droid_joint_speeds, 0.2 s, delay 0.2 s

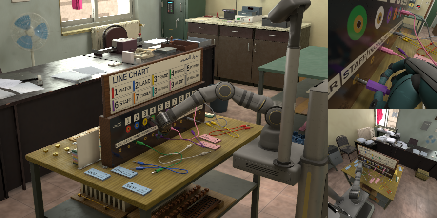R joints -27 60 16 64 114 -75 -14, 588 203 66, 53 0 -85, 0 -100 0, 3, tips 15 27 90, 18 49 92, 5 37 55. Torso joints 552. Base. Camera -739 1845 942, 59 -74 -32, -79 -62 -1

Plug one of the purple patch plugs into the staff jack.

[0.01, 0.19, 0.00, -0.35, 0.00, -0.04, -0.17, 1.00, -0.004, -0.024, 0.020, -0.008, 0.022, 0.023, 0.000, 0.000, 0.000, 0.000, 0.000, 0.000, 0.00]
